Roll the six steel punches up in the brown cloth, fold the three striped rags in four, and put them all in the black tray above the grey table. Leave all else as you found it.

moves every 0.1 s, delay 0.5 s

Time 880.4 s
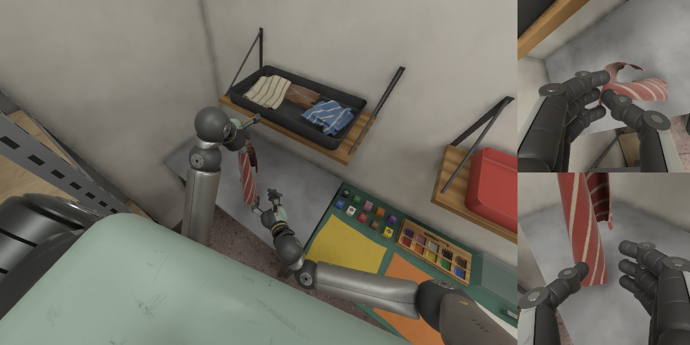C555 R503664334470534589595500531034t500474645i523525646m500525647r477525647e594620248 L484615362518579559542548423000t500506643i523497644m500489647r477497644e454637272 E523554

hold
hold
hold
hold
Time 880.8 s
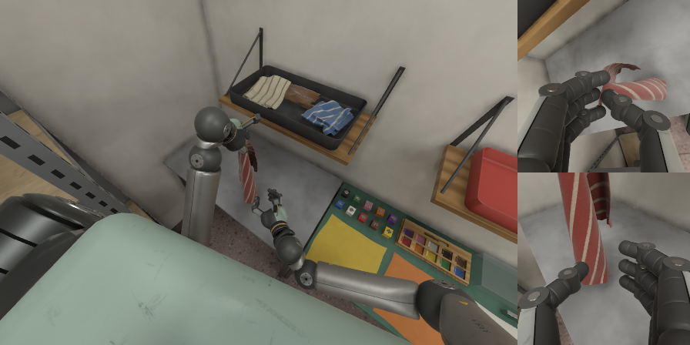C555 R503664334470534589595500531034t500474645i523525646m500525647r477525647e594620248 L484615362518579559541548423000t500506643i523497644m500489647r477497644e454637272 E523554

hold
hold
hold
hold
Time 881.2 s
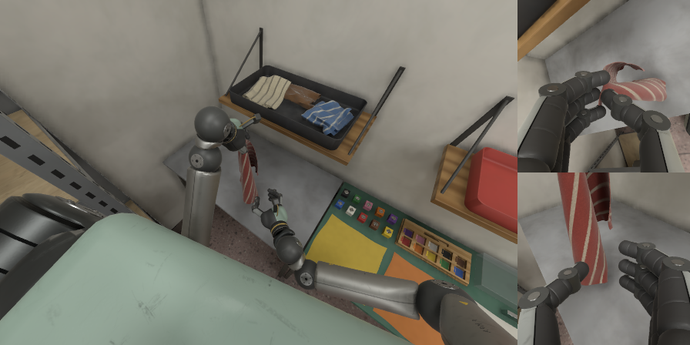C555 R503664334470534589595500531034t500474645i523525646m500525647r477525647e594620248 L484615362518579559541548423000t500506643i523497644m500489647r477497644e454637272 E523554

hold
hold
hold
hold
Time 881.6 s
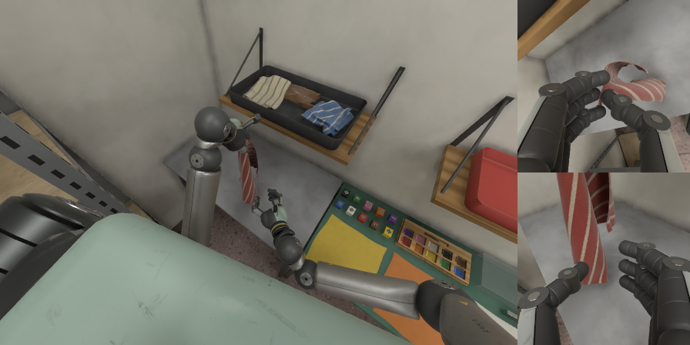C555 R503664334470534589595500531034t500474645i523525646m500525647r477525647e594620248 L484615362518579559541548423000t500506643i523497644m500489647r477497644e454637272 E523554

hold
hold
hold
hold
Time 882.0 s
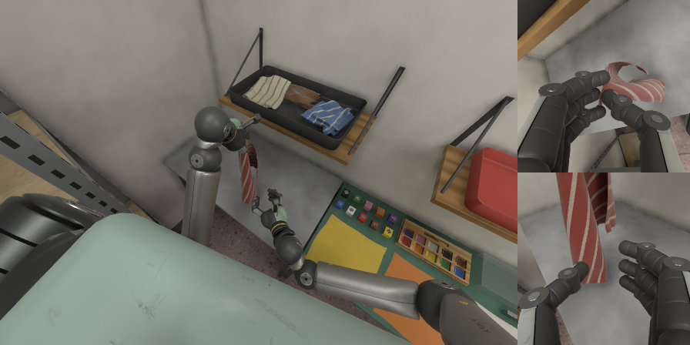C555 R503664334470534589595500531034t500474645i523525646m500525647r477525647e594620248 L484615362518579559541548423000t500506643i523497644m500489647r477497644e454637272 E523554

hold
hold
hold
hold
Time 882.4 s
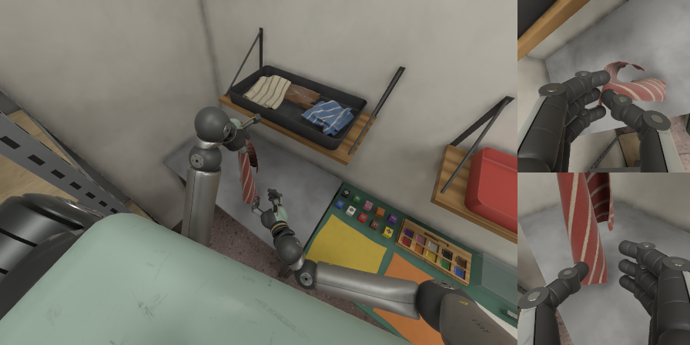C555 R503664334470534589595500531034t500474645i523525646m500525647r477525647e594620248 L484615362518579559541548423000t500506643i523497644m500489647r477497644e454637272 E523554

hold
hold
hold
R502499509500494500500t500501500i500499500m500498500r500499500
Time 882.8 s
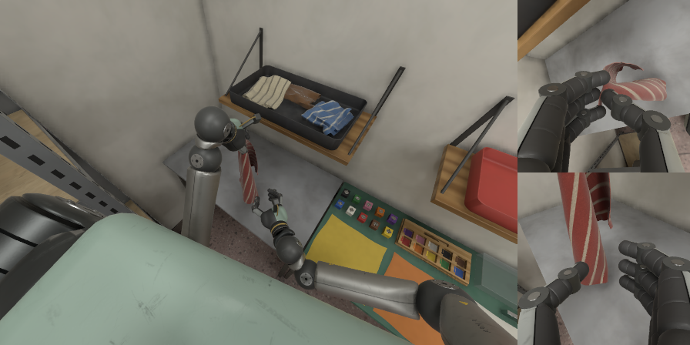C555 R503664334470534589595500531034t500474645i523525646m500525647r477525647e594620248 L484615362518579559541548423000t500506643i523497644m500489647r477497644e454637272 E523554

R505499518500487500500i500499500m500499500
R508499522500484500500t500505499i500498500m500498500r500498500
R507500521499484500500t500501500i500499500r500499500e519474518
R506500521499484499500t500502500e514474520
R506499521499485499500t500506498i500497499m500496499r500497499e510476519
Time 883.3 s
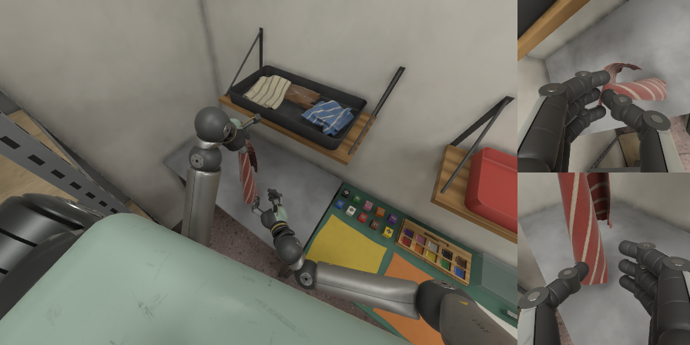C555 R504664335467534588594500535033t500474645i523525646m500525647r477525647e596619249 L484615362518579559541548423000t500506643i523497644m500489647r477497644e454637272 E523554

R506499521499485499500t500499500i500501500m500499500r500500501e505479519
R506499521499484499500t500504499i500498499m500497499r500498499e502480519
R506499521499484500500t500498501i500499500m500501500r500499500e497482520
R506499521500485500500r500499500e493484522
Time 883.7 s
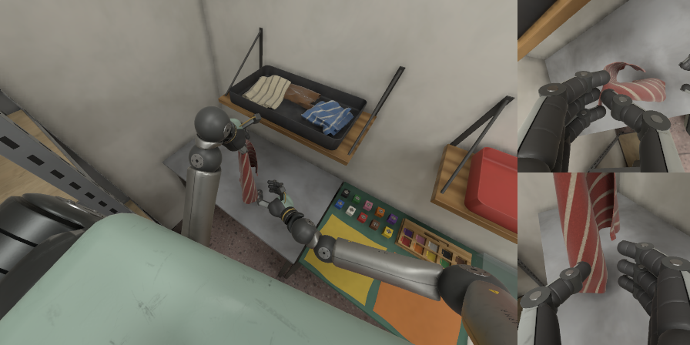C555 R506664345448535578583500556029t500476645i523524646m500523647r477524647e604608256 L484615362518579559541548423000t500506643i523497644m500489647r477497644e454637272 E523554

R505500521500485499500i500499501
R505500519499486499500i500500501
R503498512499491500500
hold
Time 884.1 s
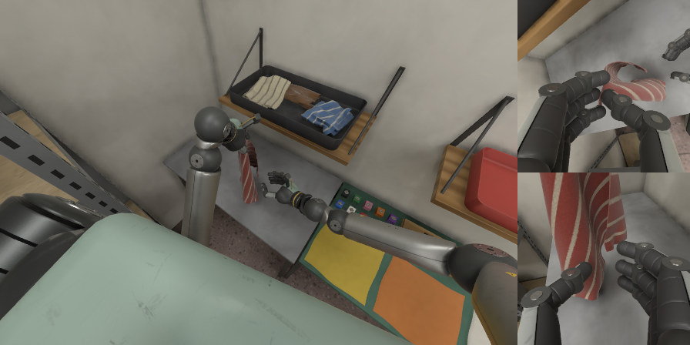C555 R508665354432536563568500573025t500478644i523523646m500521646r477522646e605600264 L484615362518579559541548423000t500506643i523497644m500489647r477497644e454637272 E523554

hold
hold
hold
hold
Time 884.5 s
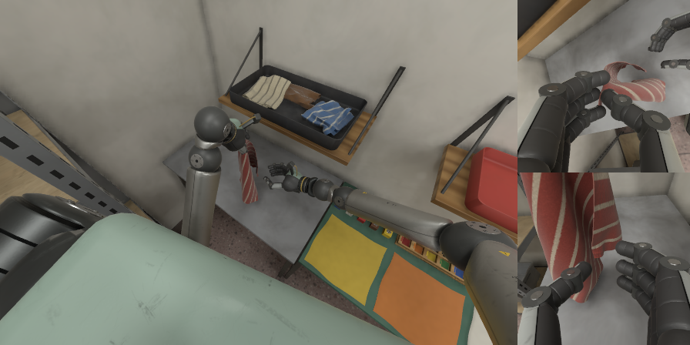C555 R510665362421537549553501585027t500477645i523522647m500522646r477522647e601595271 L484615362518579559541548423000t500506643i523497644m500489647r477497644e454637272 E523554

hold
hold
hold
hold
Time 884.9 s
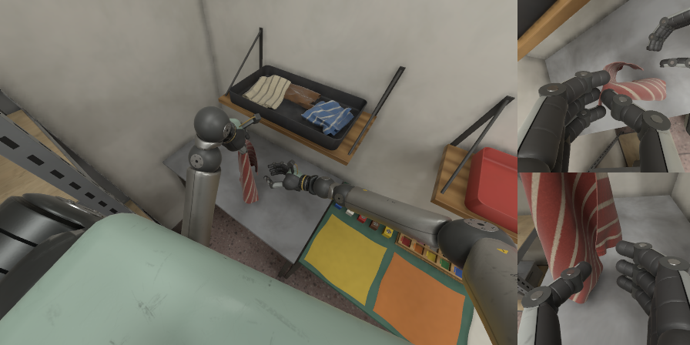C555 R510665362421537549553501585027t500477645i523522647m500522646r477522647e601595272 L484615362518579559541548423000t500506643i523497644m500489647r477497644e454637272 E523554

hold
hold
hold
hold
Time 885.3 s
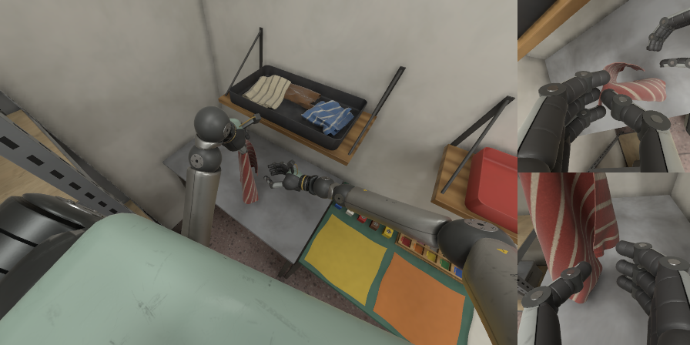C555 R510665362421537549553501585027t500477645i523522647m500522646r477522647e601595272 L484615362518579559541548423000t500506643i523497644m500489647r477497644e454637272 E523554

hold
hold
hold
hold
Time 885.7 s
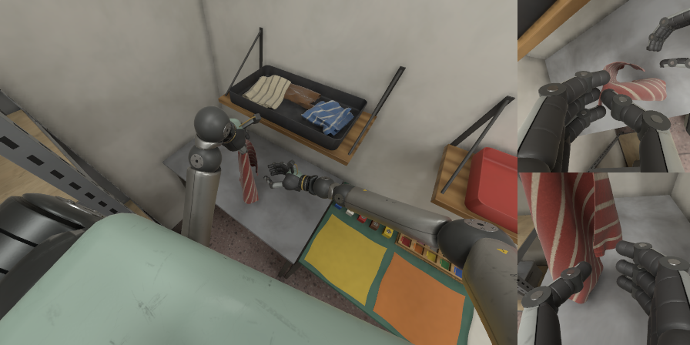C555 R510665362421537549553501585027t500477645i523522647m500522646r477522647e601595272 L484615362518579559541548423000t500506643i523497644m500489647r477497644e454637272 E523554

hold
hold
R499499499i500499500
R493502499500503500500t500501500r500499500
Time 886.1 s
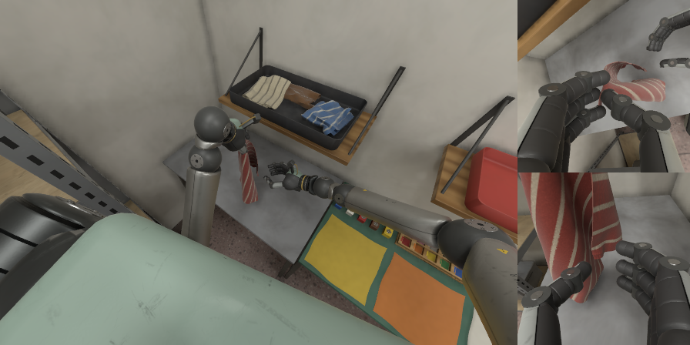C555 R510665362421537549553501585027t500477645i523522647m500522646r477522647e601595272 L484615362518579559541548423000t500506643i523497644m500489647r477497644e454637272 E523554

R487505498500506500500t500504499i500497499m500498500r500498499
R484506498500507500500t500501500i500499500m500501500r500499500
R485506499501507500500t500504499i500497500m500498500r500498500
R486505500501506500500t500499500i500500501m500499500r500499500
R488504501500504500500
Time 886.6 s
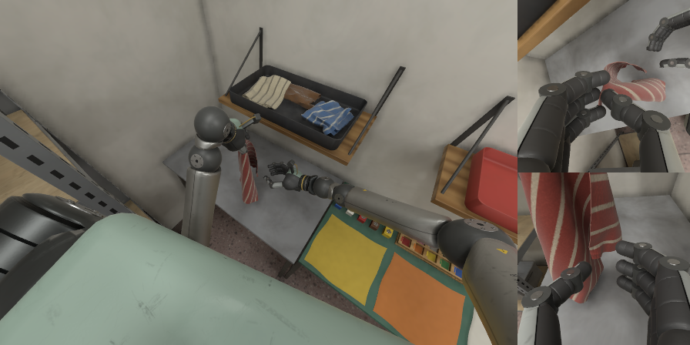C555 R509665362422537550554501584027t500477645i523522647m500522646r477522647e600596271 L484615362518579559541548423000t500506643i523497644m500489647r477497644e454637272 E523554

R490503503i500501500
R492504504500501500500
R493503505
R494503505e489500506
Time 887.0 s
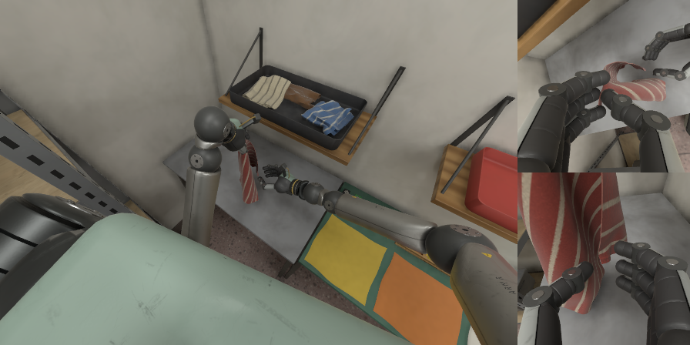C555 R502668362427537558562500578024t500479644i523520647m500521646r477520646e596601270 L484615362518579559541548423000t500506643i523497644m500489647r477497644e454637272 E523554

R493503505
R494502504
R496501502
hold
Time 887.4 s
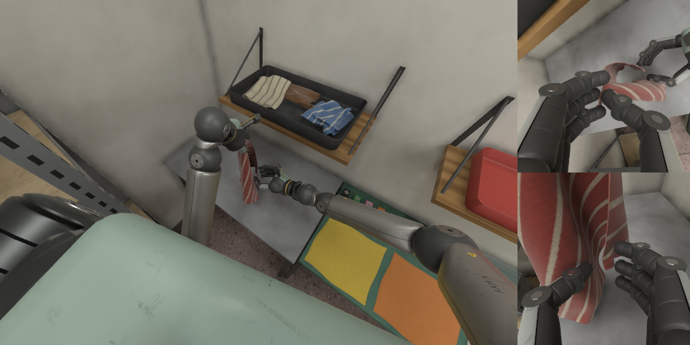C555 R499670364428537559564501577025t500478644i523520647m500520646r477520646e592603271 L484615362518579559541548423000t500506643i523497644m500489647r477497644e454637272 E523554

hold
hold
hold
hold
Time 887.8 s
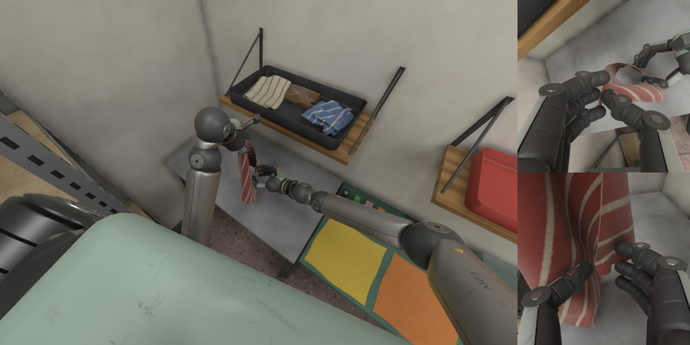C555 R496672366428537559564500577025t500478644i523521647m500520646r477520646e588603273 L484615362518579559541548423000t500506643i523497644m500489647r477497644e454637272 E523554

R501498498
hold
hold
hold
hold
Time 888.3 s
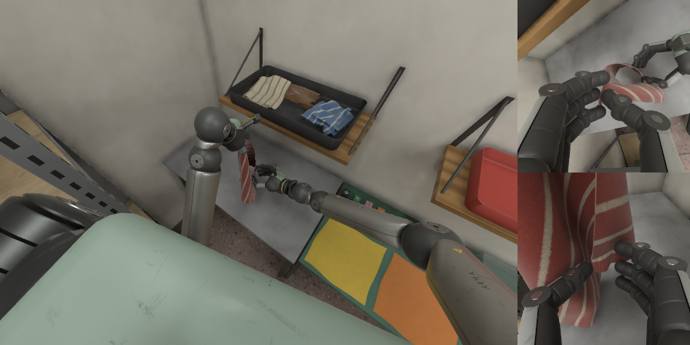C555 R496672366428537559564500577025t500478644i523521647m500520646r477520646e588603273 L484615362518579559541548423000t500506643i523497644m500489647r477497644e454637272 E523554

hold
hold
hold
hold
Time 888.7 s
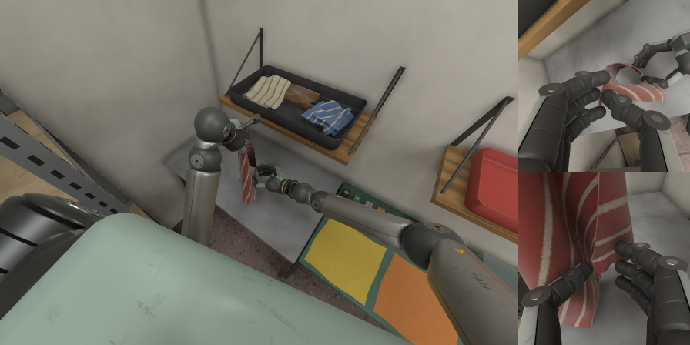C555 R496671366428537559564500577025t500478644i523521647m500520646r477520646e588603273 L484615362518579559541548423000t500506643i523497644m500489647r477497644e454637272 E523554

R501500500503501504500t500497501i500502500m500503501r500503501
R502500502506502507500t500494501i500506500m500506501r500506501
R502501502506502507500t500491500i500509499m500509500r500510500
R500500503505502506500t500490500i500510500m500510500r500510500
R499500504504502504500
R498501503503501503500m500504500
R499500502502501502500
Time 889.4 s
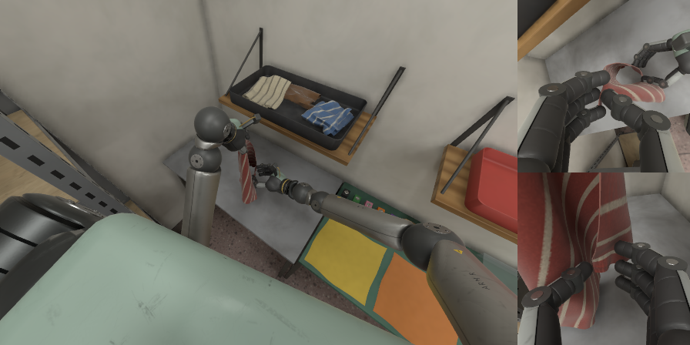C555 R497672366428532561565501576027t500477645i523521647m500521647r477521647e587606271 L484615362518579559541548423000t500506643i523497644m500489647r477497644e454637272 E523554

hold
hold
hold
hold
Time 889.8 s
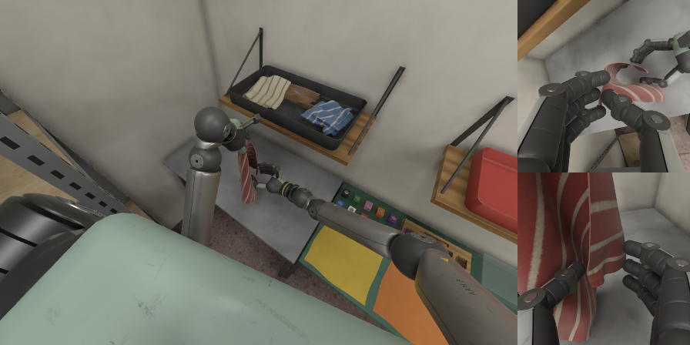C555 R497672369427522565566501575046t500468645i523531647m500531647r477531647e582611269 L484615362518579559541548423000t500506643i523497644m500489647r477497644e454637272 E523554

hold
hold
hold
hold
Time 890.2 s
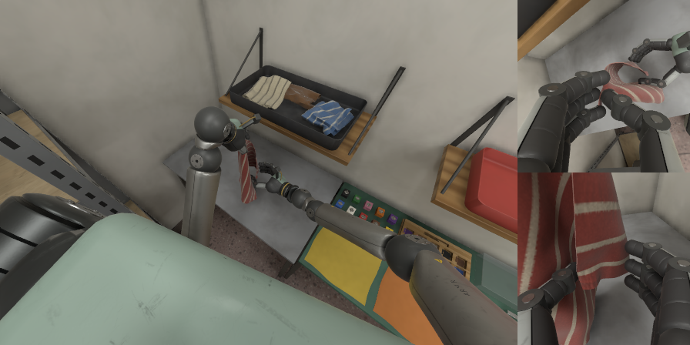C555 R496672369427521565567501574048t500467645i523532647m500532647r477532647e581611269 L484615362518579559541548423000t500506643i523497644m500489647r477497644e454637272 E523554

hold
hold
hold
hold
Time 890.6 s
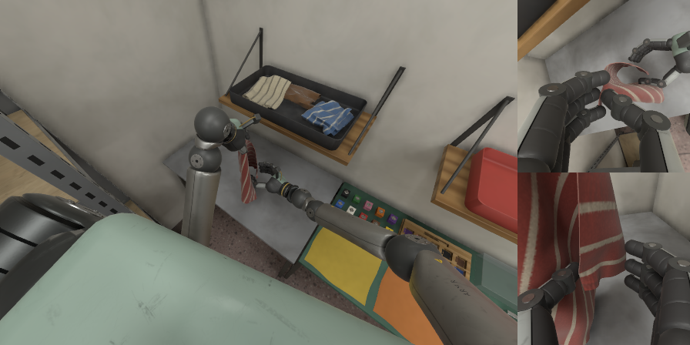C555 R496672369427521565567501574048t500466645i523532647m500532647r477532647e582611269 L484615362518579559541548423000t500506643i523497644m500489647r477497644e454637272 E523554

hold
hold
hold
hold
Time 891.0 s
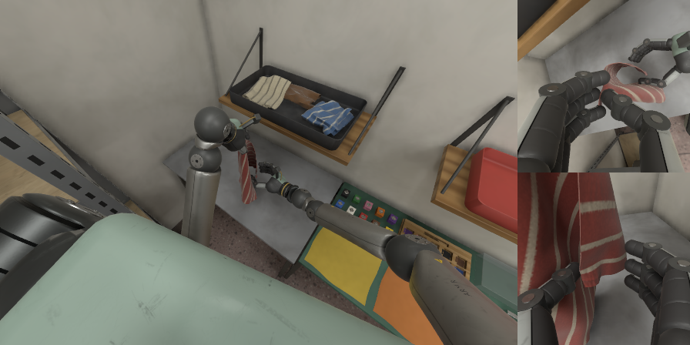C555 R496672369427521565567501574048t500466645i523532647m500532647r477532647e582611269 L484615362518579559541548423000t500506643i523497644m500489647r477497644e454637272 E523554

hold
hold
hold
hold
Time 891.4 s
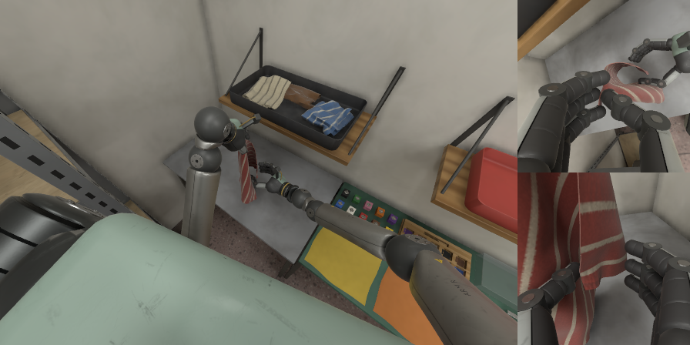C555 R496672369427521565567501574048t500466645i523532647m500532647r477532647e582611269 L484615362518579559541548423000t500506643i523497644m500489647r477497644e454637272 E523554

hold
hold
hold
hold
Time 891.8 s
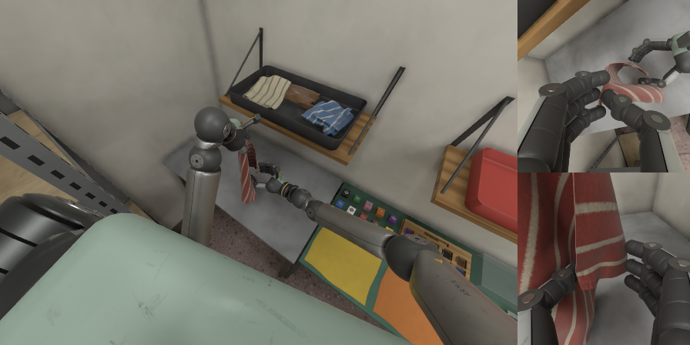C555 R496672369427521565567501574048t500466645i523532647m500532647r477532647e582611269 L484615362518579559541548423000t500506643i523497644m500489647r477497644e454637272 E523554

hold
hold
hold
hold
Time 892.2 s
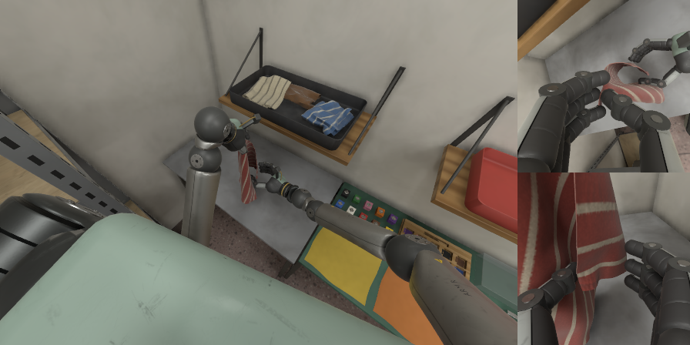C555 R496672369427521565567501574048t500466645i523532647m500532647r477532647e582611269 L484615362518579559541548423000t500506643i523497644m500489647r477497644e454637272 E523554

R501499499t500502500i500498500m500498500r500498500
R502498499t500505500i500494500m500495500r500494500
Rt500509500i500491500m500491500r500491500
R502499498t500511500i500489500m500489500r500489500
R502499498t500512500i500489500m500488500r500489500
R502499499t500503499i500498499m500498499r500498499
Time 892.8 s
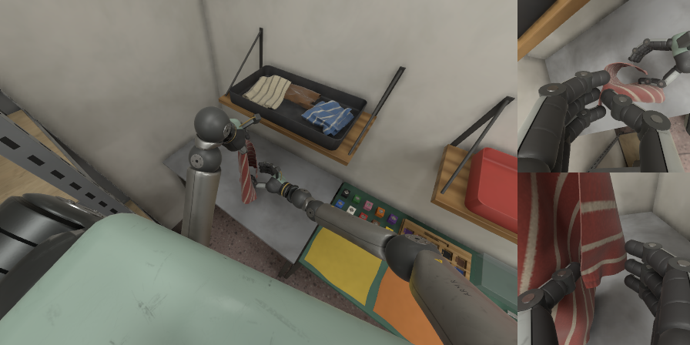C555 R496672369427521565567501574047t500467645i523532647m500532647r477532647e582611269 L484615362518579559541548423000t500506643i523497644m500489647r477497644e454637272 E523554

R502498499t500507498i500496499m500496499r500496499
R502499499t500502500i500497500m500498500r500497500
R502499499t500500501i500500501m500500501r500500501
R502499499t500504499i500498499m500498499r500498499
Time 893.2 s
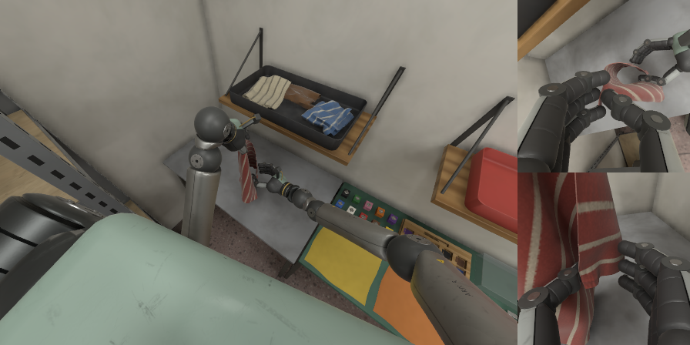C555 R497672369427521565567501574027t500476645i523521647m500521647r477521647e582611269 L484615362518579559541548423000t500506643i523497644m500489647r477497644e454637272 E523554

Rt500500501i500499500m500499500r500499500
R502499499t500501500
Rt500504499i500497500m500498500r500497500
Rt500501500i500499500m500499500r500499500
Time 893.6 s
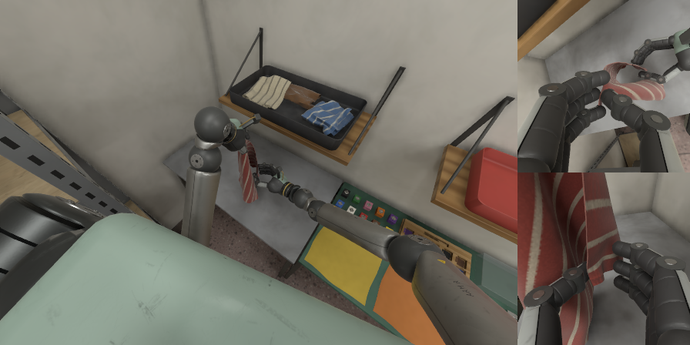C555 R498672369427521565567501574020t500480644i523518647m500518647r477518647e583611269 L484615362518579559541548423000t500506643i523497644m500489647r477497644e454637272 E523554

Rt500502500i500499500
Rt500506498i500497499m500497499r500497499
Rt500500501i500499500m500500501r500499500
Ri500501500r500501500
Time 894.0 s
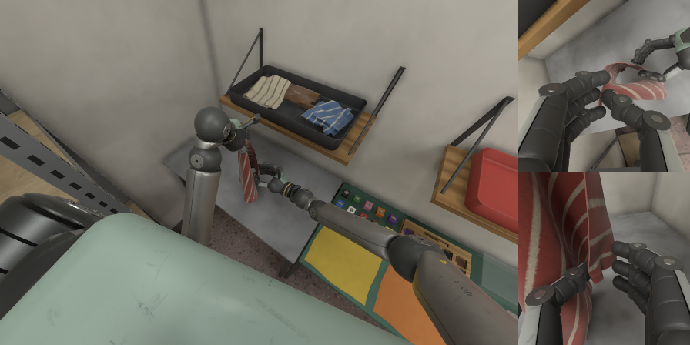C555 R499672369427521565567501574018t500481645i523517646m500517646r477517646e583611269 L484615362518579559541548423000t500506643i523497644m500489647r477497644e454637272 E523554

Rm500501501
hold
Rt500499500
Rt500501500m500499500
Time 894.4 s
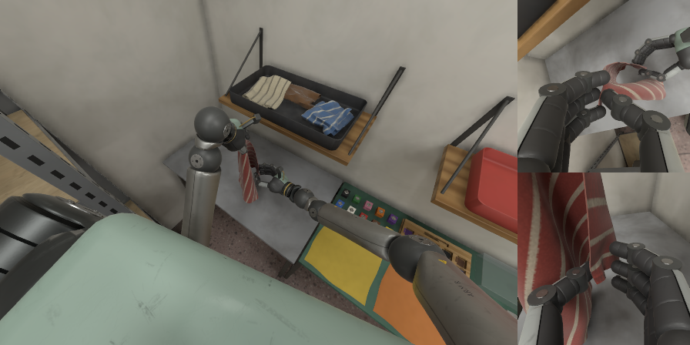C555 R499672369427521565567501574012t500485644i523514646m500515646r477514646e583611269 L484615362518579559541548423000t500506643i523497644m500489647r477497644e454637272 E523554

Rt500504500i500497501m500495500r500497501
R501498499t500505500i500496501m500494500r500496501
R502498499t500505500i500495500m500494500r500495500
R502498499t500505500i500494500m500494500r500494500
R501498499t500505500i500494500m500494500r500494500
Rt500505500i500494500m500494500r500494500
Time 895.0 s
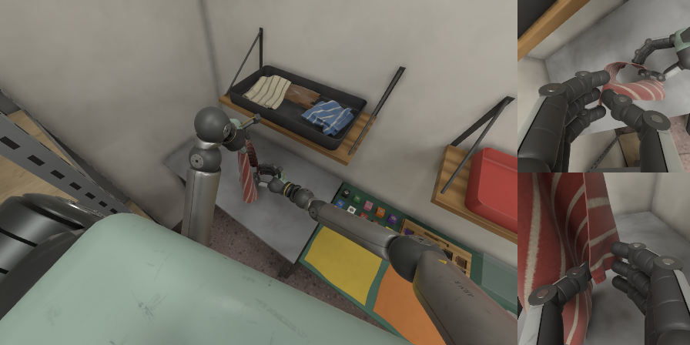C555 R499672369427521565567501574014t500484645i523516646m500515647r477516646e583611269 L484615362518579559541548423000t500506643i523497644m500489647r477497644e454637272 E523554

Rt500505500i500494500m500493500r500494500
Rt500506500i500494500m500492499r500494500
Rt500507499i500494499r500494499
Rt500507497i500497499m500493497r500497499
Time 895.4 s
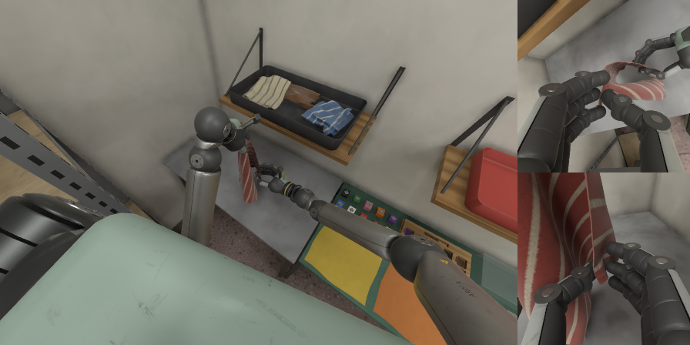C555 R499671369427521565567501574001t500489645i523510647m500508647r477510647e584611269 L484615362518579559541548423000t500506643i523497644m500489647r477497644e454637272 E523554

Rt500513494i500495497m500489495r500495497
Rt500517491i500494497m500486494r500494497
Rt500518491i500494497
Rt500517492
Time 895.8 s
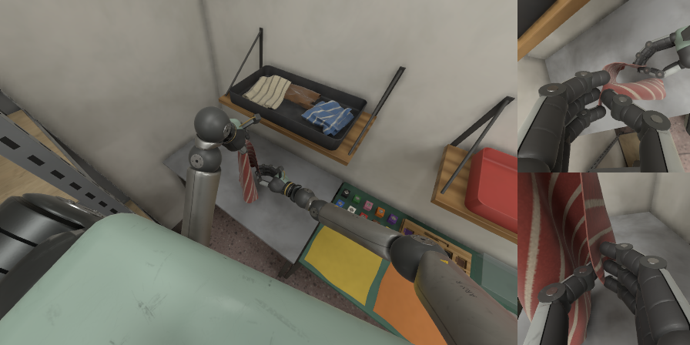C555 R499671369427521565567501574000t500490647i523503647m500507649r477503647e584611269 L484615362518579559541548423000t500506643i523497644m500489647r477497644e454637272 E523554

hold
Ri500499500
hold
hold
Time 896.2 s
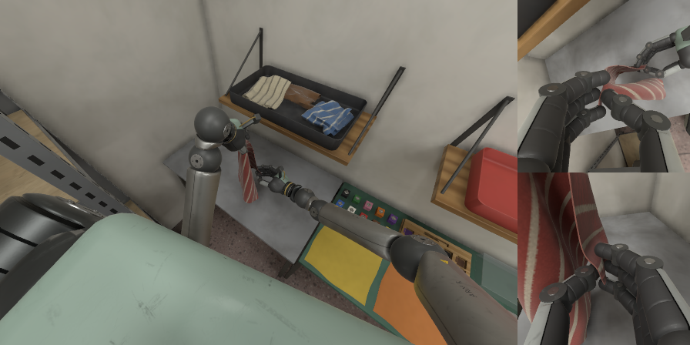C555 R499671369427521565567501574000t500493646i523498644m500508649r477498644e584611269 L484615362518579559541548423000t500506643i523497644m500489647r477497644e454637272 E523554

hold
hold
hold
hold
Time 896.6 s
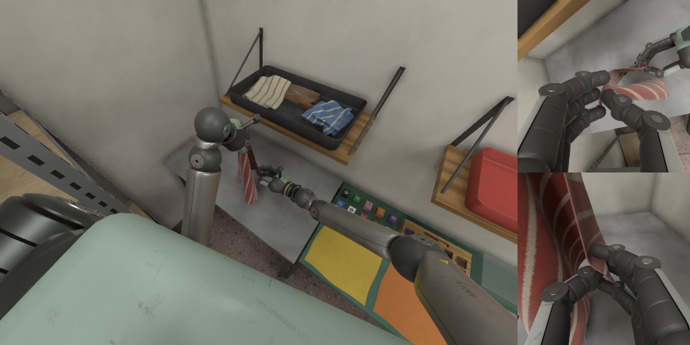C555 R499671369427521565567501574000t500495645i523496644m500510650r477496644e584611269 L484615362518579559541548423000t500506643i523497644m500489647r477497644e454637272 E523554

hold
hold
hold
hold
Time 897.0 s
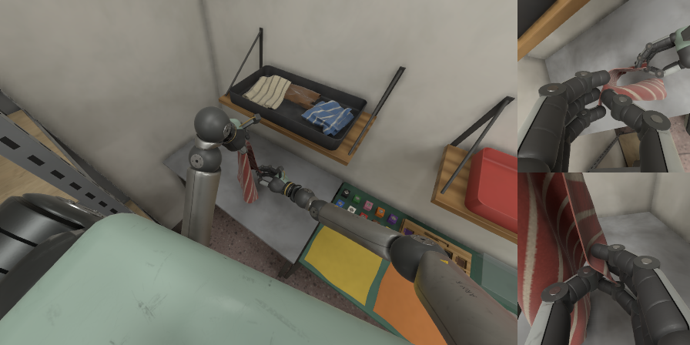C555 R499671369427521565567501574000t500495645i523496644m500510650r477496644e584611269 L484615362518579559541548423000t500506643i523497644m500489647r477497644e454637272 E523554

hold
hold
hold
hold
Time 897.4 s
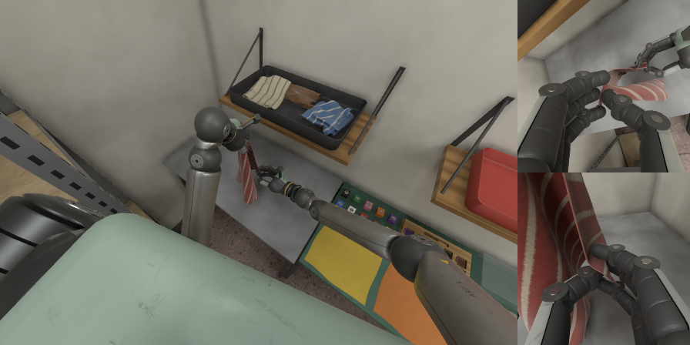C555 R499671369427521565567501574000t500495645i523496644m500510650r477496644e584611269 L484615362518579559541548423000t500506643i523497644m500489647r477497644e454637272 E523554

hold
hold
hold
hold
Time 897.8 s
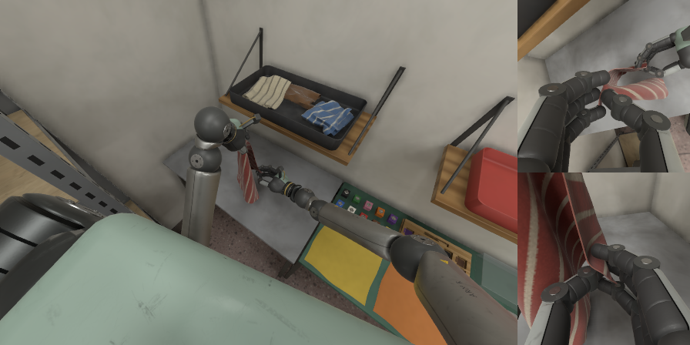C555 R499671369427521565567501574000t500495645i523496644m500510650r477496644e584611269 L484615362518579559541548423000t500506643i523497644m500489647r477497644e454637272 E523554

hold
R509496489500501497500 L498502499500504503500
R518493480499502494500e533487494 L496505499501508507500
R521491476499502492500 L496505499501510508500
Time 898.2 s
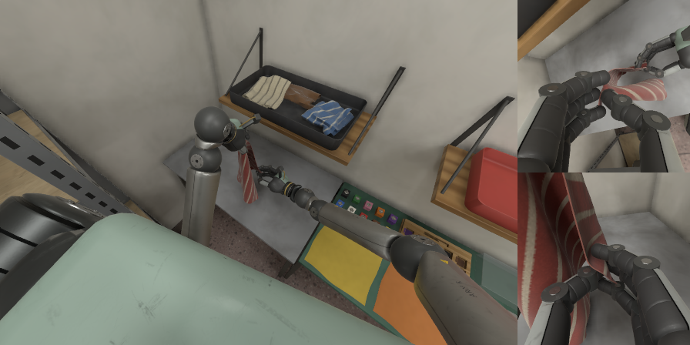C555 R499671369427521565567501574000t500495645i523496644m500510650r477496644e584611269 L484615362518579559541548423000t500506643i523497644m500489647r477497644e454637272 E523554

R519490476499502492500 L495505499501510508500
R517489475499502492500 L493507500501510509500e506500495
R515488475498502492500 L491508500501511509500e506500494
R512485475497502492500 L489508499500512508500
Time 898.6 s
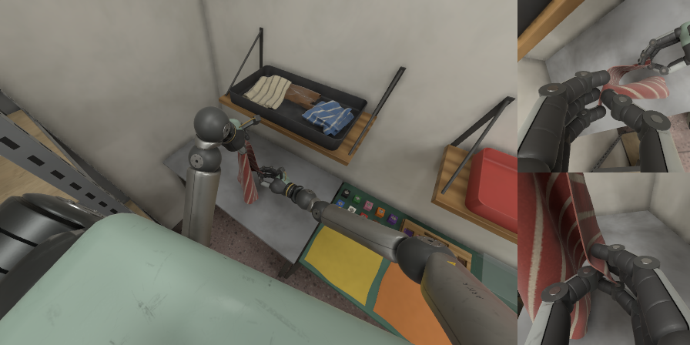C555 R503670365429525566568498573000t500495645i523496644m500510650r477496644e592608267 L483616362518579558534550421000t500506643i523497644m500489647r477497644e455637271 E523554

R509484474496501491500 L487509499500512509500
R507481475496501492500 L486509498500512509500
R504480476496502492500e518480497 L486508498500512509500
R501477477495502492500e514478501 L487507498500512509500
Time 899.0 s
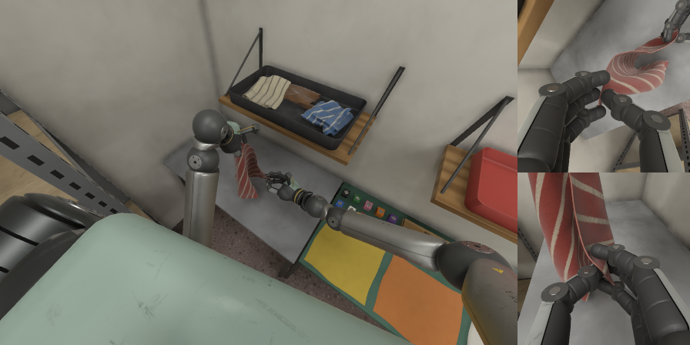C555 R511666355435534568570491571000t500495645i523496644m500510650r477496644e605601262 L480620363516581557515555418000t500506643i523497644m500489647r477497644e457637269 E523554

R499476479495501493500e511479502 L487507498501511509500
R497476480495501493500e508480504 L486506497501510509500
R495475480495502493500e505481507 L486505497500510509500
R493473482498501494500 L487505497500510508500
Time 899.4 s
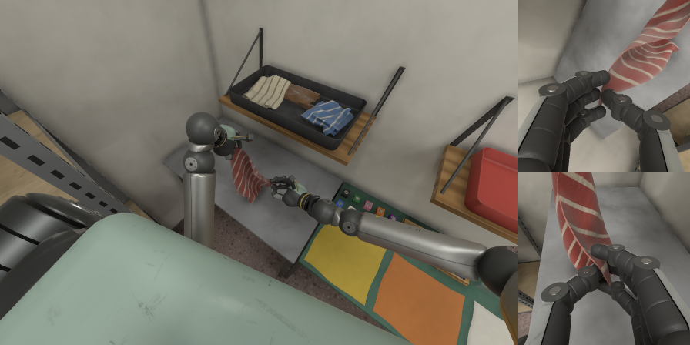C555 R515658344443546567571486570000t500495645i523496644m500510650r477496644e615593259 L474624362516583553492555417000t500506643i523497644m500489647r477497644e460637266 E523554

R491474484502500495500 L488504497501509507500
R490474484504500495500 L488503496501507506500
R489473484505500495500e498491508 L488503496500507506500
R488473485505500495500 L488503496500508507500
